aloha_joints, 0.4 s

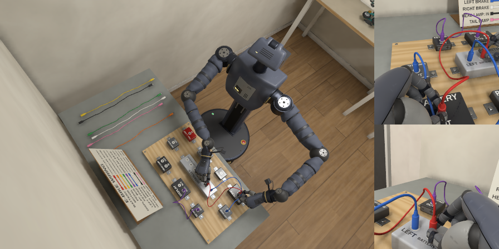R joints 69 0 -88 70 7 -35 105, 630 230 63, 24 64 -73, 90 12 41, 0, tips 20 47 121, 14 66 128, 7 45 63, -10 43 56, -21 38 54. L joints 71 80 -83 85 131 -43 -8, 538 405 69, -4 -60 -80, -100 6 1, 0, tips 16 -37 122, 18 -58 124, 6 -45 63, -10 -42 56, -21 -38 54. Torso joints 643. Base. Camera 1057 255 1448, -38 -23 -89, -71 69 12
[1.235, 1.403, -1.448, 1.487, 2.281, -0.754, -0.148, 0.00, 0.016, -0.037, 0.122, 0.018, -0.058, 0.124, 0.006, -0.045, 0.063, -0.010, -0.042, 0.056, -0.021, -0.038, 0.054, 1.206, -0.006, -1.533, 1.227, 0.130, -0.613, 1.830, 0.00, 0.020, 0.047, 0.121, 0.014, 0.066, 0.128, 0.007, 0.045, 0.063, -0.010, 0.043, 0.056, -0.021, 0.038, 0.054, 0.643, 0.000, 0.000, 0.000]

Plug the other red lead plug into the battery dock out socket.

[1.215, 1.388, -1.456, 1.469, 2.291, -0.747, -0.170, 0.00, 0.019, -0.058, 0.113, 0.020, -0.036, 0.115, 0.006, -0.044, 0.063, -0.011, -0.042, 0.056, -0.020, -0.038, 0.054, 1.185, -0.019, -1.534, 1.199, 0.101, -0.598, 1.836, 0.00, 0.019, 0.063, 0.112, 0.018, 0.041, 0.120, 0.007, 0.045, 0.063, -0.010, 0.042, 0.057, -0.021, 0.038, 0.055, 0.642, 0.000, 0.000, 0.000]
